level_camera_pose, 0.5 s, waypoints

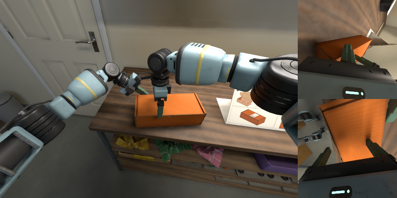R 43 391 363, 1 100 -9, -5 9 100, 109. L -16 413 470, 76 64 2, 64 -76 2, 0. Base. Camera 1318, 0 69 72, 100 0 0
R511598341501600491495509600109 L496603367576564502564424502000 B500500500

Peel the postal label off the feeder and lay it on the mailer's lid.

R511590341501599489495511599110 L490591371576564502564424502000
